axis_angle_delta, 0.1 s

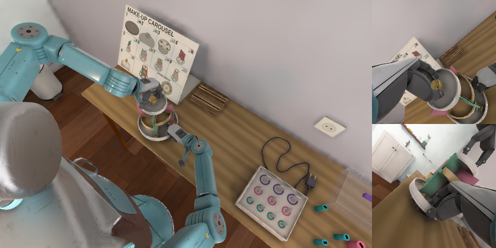R 456 67 45, 8 46 -88, 15 87 47, 1, tips 15 36 124, 23 52 125, 7 52 124. L 470 156 228, 0 -1 -100, -100 -9 0, 33, tips 15 -23 125, 24 -71 126, 6 -70 125. Base. Camera 172 -249 923, 37 29 -88, 63 -78 1

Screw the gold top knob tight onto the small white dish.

right position: 0.0 0.0 0.1; rotation: 0.89 -0.37 -0.28 0.1; gripper: 0.0; thumb: 0.0 1.1 -0.3; index: -0.1 -0.4 -0.1; middle: -0.1 -0.8 -0.4
left position: 0.1 0.0 0.0; rotation: 0.01 0.01 1.00 28.5; gripper: 2.4; thumb: 0.0 -0.6 0.0; index: 0.0 0.6 0.0; middle: 0.0 0.5 0.0
base: 0.0 0.0 0.0
